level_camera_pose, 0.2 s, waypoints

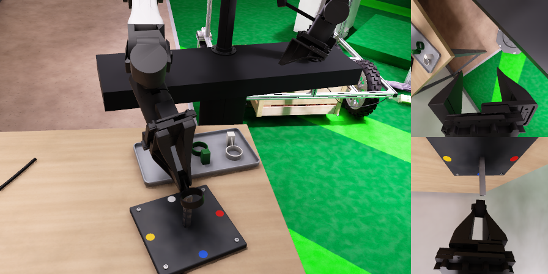R -6 473 493, 44 49 -75, 89 -12 44, 17. L 254 476 1000, -38 91 -17, 36 32 88, 75. Camera 597, 4 61 79, 100 -7 0
R499618373544549425589488544017 L563619500462591483536532588075

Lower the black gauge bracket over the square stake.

R499621373545550426588487545013
